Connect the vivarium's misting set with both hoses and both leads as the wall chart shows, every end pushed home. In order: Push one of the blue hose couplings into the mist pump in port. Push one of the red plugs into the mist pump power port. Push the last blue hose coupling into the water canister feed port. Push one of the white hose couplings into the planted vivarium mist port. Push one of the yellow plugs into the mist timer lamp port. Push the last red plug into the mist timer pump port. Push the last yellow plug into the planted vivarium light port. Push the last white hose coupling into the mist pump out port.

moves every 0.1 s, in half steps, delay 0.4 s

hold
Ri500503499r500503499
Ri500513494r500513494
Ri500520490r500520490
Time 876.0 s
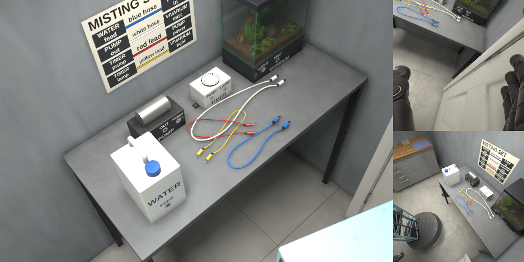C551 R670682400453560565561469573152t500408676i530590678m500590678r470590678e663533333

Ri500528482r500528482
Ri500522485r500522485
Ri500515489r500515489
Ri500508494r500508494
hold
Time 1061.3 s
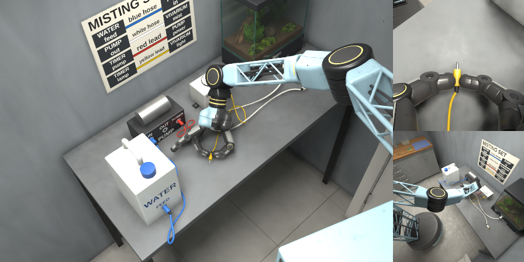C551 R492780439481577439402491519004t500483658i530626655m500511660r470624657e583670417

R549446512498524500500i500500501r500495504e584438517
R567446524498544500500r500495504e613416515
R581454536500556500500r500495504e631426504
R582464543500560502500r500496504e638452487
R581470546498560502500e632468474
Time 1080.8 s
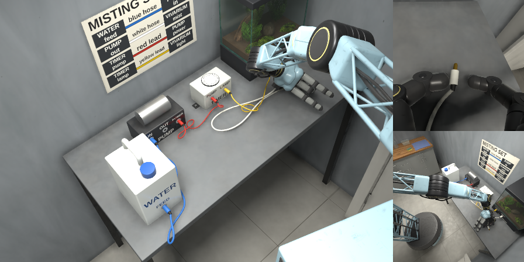C551 R589776516572566520537487408026t500474658i530625657m500524660r470625657e573654421

hold
hold
hold
R500502500
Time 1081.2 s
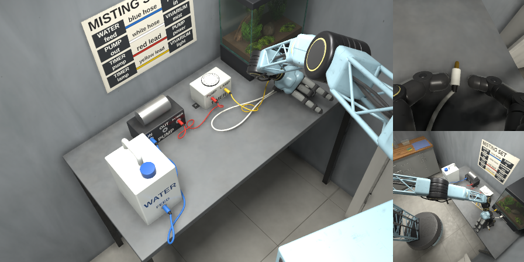C551 R590780516572566520537488408026t500474657i530625657m500524660r470625657e572660419

R500506500
Rt500499501r500499501
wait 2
Rt500502501m500497500r500499501
Rt500504501m500495500
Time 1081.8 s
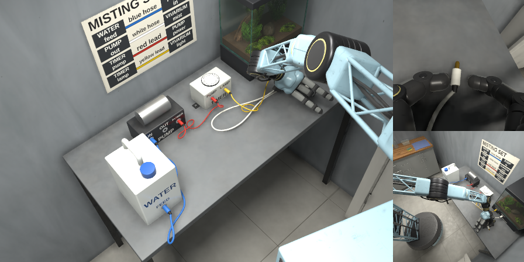C551 R590780516572566521537488408026t500475657i530625657m500524660r470625656e572660419

hold
Rt500504500m500495500
Rt500503500m500495500r500499501
Rt500503500m500495500
Rt500503500m500495500
Rt500503500m500495500
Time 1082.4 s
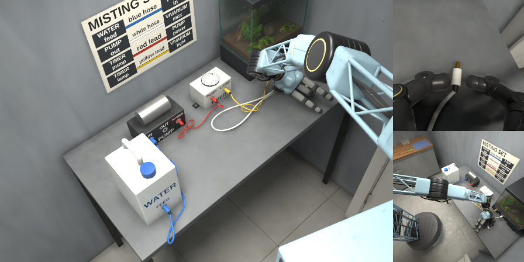C551 R590780516572566521537488408019t500477658i530625657m500520660r470626656e572660419

Rt500504500m500495500
Rt500501499i500499501m500496498
Rt500506496i500495504m500488493r500496504
Rt500511493i500493506m500481487r500492507
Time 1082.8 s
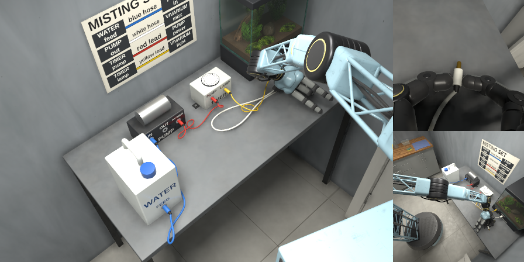C551 R590780516572566521538488408011t500480658i530625657m500514660r470626656e572660419

Rt500513493i500492506m500479486r500491508
Rt500514492i500492506m500477485
Ri500492506r500491507
Rt500515492i500492505r500490508
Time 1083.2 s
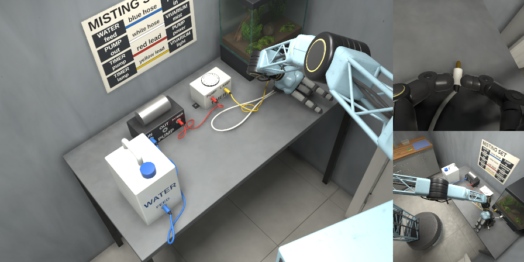C551 R590780516572566521537488408008t500481657i530624658m500512660r470625656e572660419

Ri500492505
Ri500512491r500503498
Rt500514492i500512491r500502498
Ri500512491r500501499
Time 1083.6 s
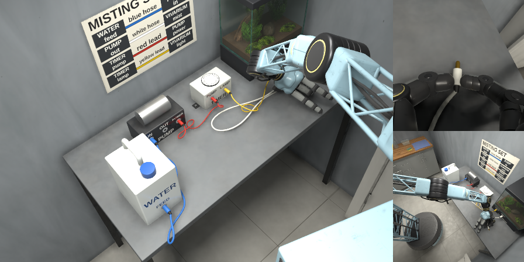C551 R590780516572566520537487408007t500482657i530614665m500512660r470623659e572661419

Ri500507494r500496503
Ri500504497r500495504
Ri500503498
Ri500503498r500495504
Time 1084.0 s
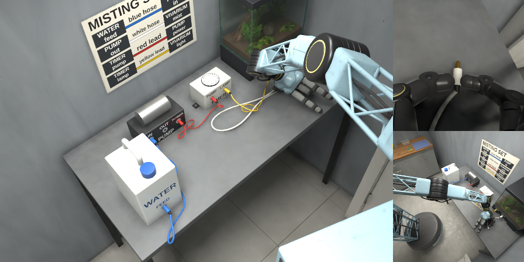C551 R590780516572566520537487408007t500482657i530618662m500513661r470623658e572661419

hold
hold
hold
R498484486
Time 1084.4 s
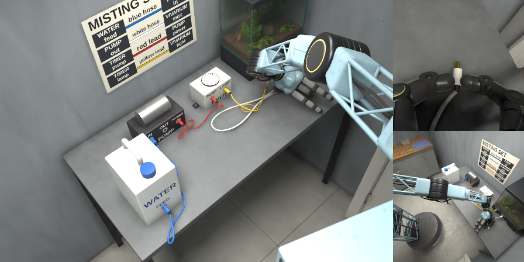C551 R590780516572566520537487408007t500482658i530626656m500513661r470623658e572661419

R495466469502498500500
R493460458502492500500i500502498r500500501
R488470451502488500500
R486476449500486500500
R487478447500484500500r500504497
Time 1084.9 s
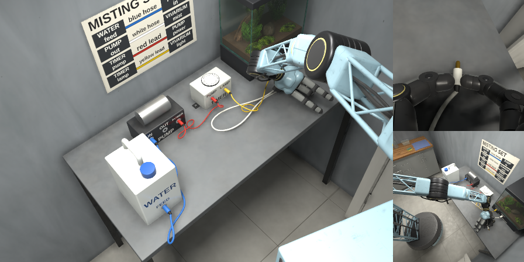C551 R589779515572566520537487408007t500482658i530626656m500513661r470620661e573657420

R480476438500482502500r500504496
R470476426500478502500
R462476416500474502500
R451476406500468502500
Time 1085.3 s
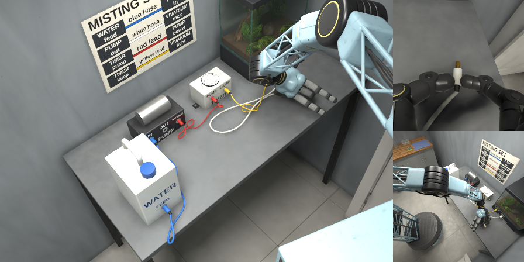C551 R587772505570566528545489412007t500482658i530626655m500513661r470620661e577636424

R444476401500466500500
R434480399500464500500e471446489
R430484403500462502500e469458489
R425488408500462502500e461470489
